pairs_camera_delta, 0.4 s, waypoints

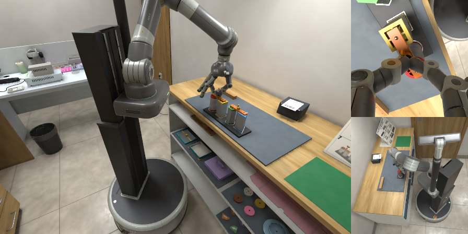R 240 -138 968, 1 82 57, -100 -1 3, 0, tips 0 -11 173, 30 95 176, 0 8 175, -30 104 173. Base. Camera 605, -2 -82 -58

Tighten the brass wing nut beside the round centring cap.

position x=+1 y=+1 z=+2 rotation rx=+0.3 ry=+18.1 rz=+12.8 thumb thumb_x=+0 thumb_y=+14 thumb_z=-7 index index_x=+0 index_y=+0 index_z=+0 middle middle_x=+0 middle_y=-23 middle_z=-13 ring ring_x=+0 ring_y=+4 ring_z=-2 | base forward=+0 left=+0 turn_left=+0.0
